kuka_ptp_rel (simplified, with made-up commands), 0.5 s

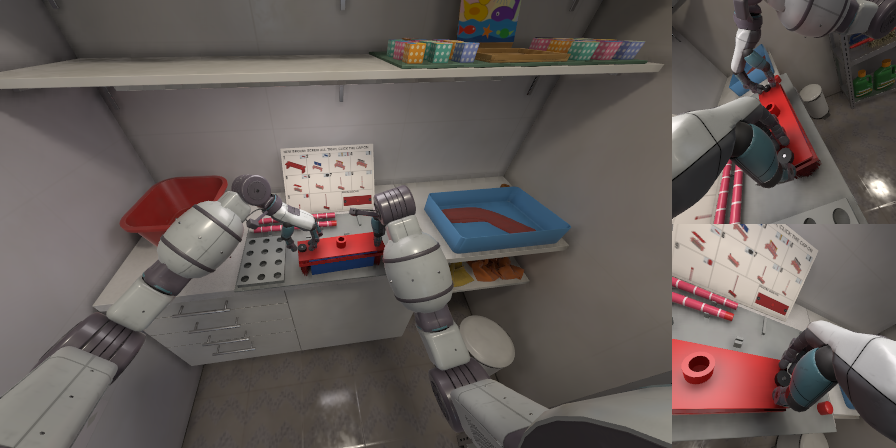R joints 27 12 -9 116 -3 -101 27, 645 -233 994, -1 0 -100, 94 -34 -1, 35, tips 21 30 153, 30 86 155, 6 86 154. L joints 52 29 -43 97 75 -82 -39, 634 29 995, 0 1 -100, -6 100 1, 36, tips 21 -29 153, 30 -85 155, 5 -85 154. Torso joints 564. Base. Head -8 42. Camera 116 -11 1551, 74 -10 -67, -14 -99 0

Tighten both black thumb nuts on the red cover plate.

R: PTP_REL {A1 -0.71, A2 3.47, A3 1.92, A4 0.24, A5 12.62, A6 4.40, A7 -10.73}
R: GRIP(35.3)
L: PTP_REL {A1 -3.42, A2 1.34, A3 1.15, A4 6.76, A5 -12.23, A6 4.47, A7 21.33}
L: GRIP(34.5)
